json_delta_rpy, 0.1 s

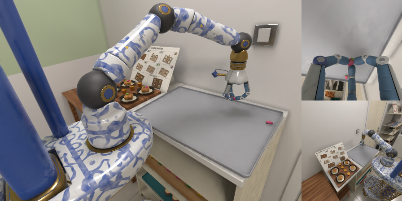R 603 -166 80, 2 0 -100, 97 -25 2, 12, tips 0 -15 132, 13 7 132, -11 7 132. Base. Camera -94 -442 460, 55 70 -46, 75 -65 -11

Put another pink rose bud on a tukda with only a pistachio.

{"arm": {"position": {"x": -12.0, "y": 25.4, "z": 2.1}, "rotation": {"roll": -0.1, "pitch": 0.1, "yaw": 5.2}, "grip": 0.00}}
